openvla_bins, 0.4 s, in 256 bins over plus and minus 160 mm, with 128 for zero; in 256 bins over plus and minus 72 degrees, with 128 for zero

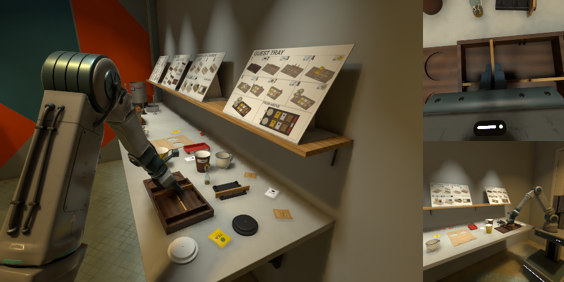R -130 193 798, 47 67 58, 50 34 -80, 4. Base. Camera 1264, 2 -93 -37

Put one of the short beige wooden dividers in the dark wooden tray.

128 135 131 128 128 128 0 128 128 128
